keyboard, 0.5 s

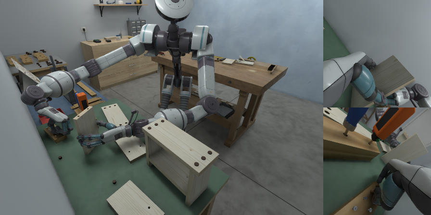R -556 619 697, -4 96 -27, 99 -1 -17, 6, tips 24 39 133, 26 77 134, 8 54 93. L -349 526 630, -96 -2 29, 29 1 96, 106, tips 22 2 154, 29 -125 155, 5 -124 155. Base. Camera 646, 0 53 85, 100 0 0

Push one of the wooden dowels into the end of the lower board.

R> f1 index 0 0 1 L> x15
